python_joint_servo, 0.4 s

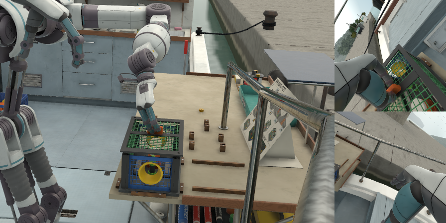R joints 15 86 37 95 86 -94 2, 502 -690 1417, 0 0 -100, 100 0 0, 119, tips 21 -14 152, 30 130 154, 6 130 155. L joints 105 21 -105 107 55 -44 20, 628 -183 1066, 37 6 -93, -21 98 -2, 8, tips 21 -43 153, 29 -71 155, 6 -72 154. Torso joints 551. Base. Camera 1020 -1632 1659, -22 92 -33, 97 25 6
right.servo_j([0.261, 1.495, 0.637, 1.653, 1.509, -1.635, 0.034])
right.gripper.move(0.119)
right.move_thumb(0.021, -0.014, 0.152)
right.move_index(0.030, 0.130, 0.154)
right.move_middle(0.006, 0.130, 0.155)
left.servo_j([1.824, 0.360, -1.829, 1.875, 0.954, -0.760, 0.346])
left.gripper.move(0.008)
left.move_thumb(0.021, -0.043, 0.153)
left.move_index(0.029, -0.071, 0.155)
left.move_middle(0.006, -0.072, 0.154)
torso.move(0.551)
base.move(0.000, 0.000, 0.000)

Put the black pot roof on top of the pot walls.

left.servo_j([1.807, 0.359, -1.832, 1.873, 0.932, -0.758, 0.353])
left.gripper.move(0.000)
left.move_thumb(0.024, -0.067, 0.145)
left.move_index(0.029, -0.054, 0.149)
left.move_middle(0.007, -0.065, 0.151)
